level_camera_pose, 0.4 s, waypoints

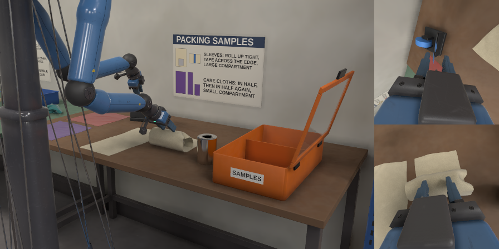R -82 462 1616, 42 64 64, 84 0 -55, 46. L -257 380 1994, 12 82 56, -17 57 -80, 34. Base. Camera 560, 0 27 96, 100 0 0
R480616654542564564584500445046 L436595749512582556483557420034 B500500500

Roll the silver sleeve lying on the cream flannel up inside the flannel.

R485615663542564564583500444043
